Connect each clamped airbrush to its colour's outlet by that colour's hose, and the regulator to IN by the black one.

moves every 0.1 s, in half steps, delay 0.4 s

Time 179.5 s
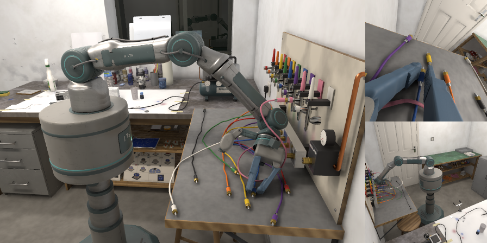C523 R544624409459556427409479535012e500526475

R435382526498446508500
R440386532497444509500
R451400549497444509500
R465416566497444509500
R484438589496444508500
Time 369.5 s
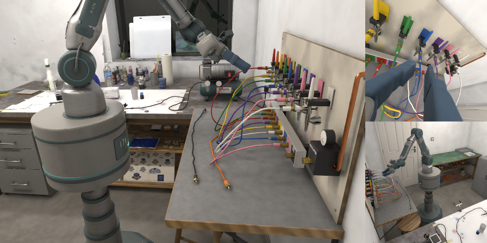C523 R555551485573549452465466412025e443450500

R440508376498518501500
R440508376498518501500
R440510376497516502500
R443520377498516501500
R447538384499514498500
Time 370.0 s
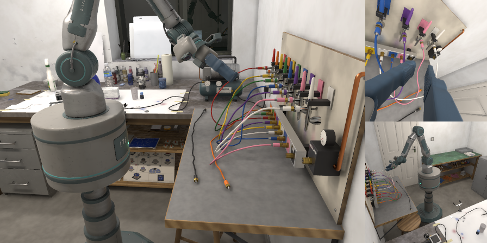C523 R537551455562550440451465420025e435446491

R453558392501510497500
R460580407503504498500
R469596420505500497500
R476610434506498494500
R483614452507496493515
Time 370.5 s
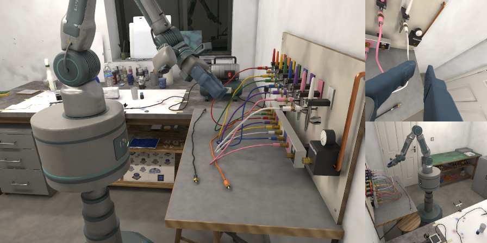C523 R523557424554550432441464427025e435446481

R490610471507494493500
R498598489507492496500
R503586505507492496500
R508578516507494496500
R512576526507494496500
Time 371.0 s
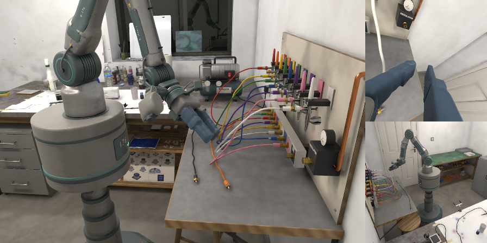C523 R516582404556551435440470425025e453459461

R513570530505492497500
R510558527504494495500
R508540519504496495500
R502518511
R498502504500498500500
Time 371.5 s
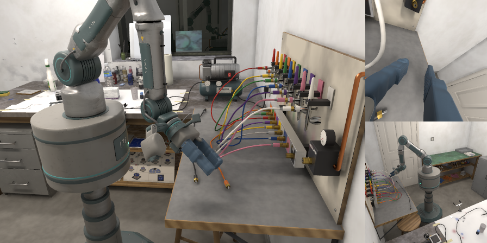C523 R517603404562552441444477421040e469477448

hold
hold
hold
hold
R501496504
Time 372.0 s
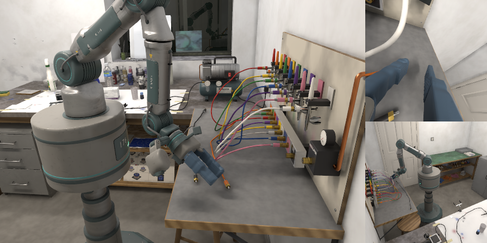C523 R519615409566552445446481418040e475486445

hold
hold
hold
R512504507502496499500
R524510515502494499513
R525510524502494499500
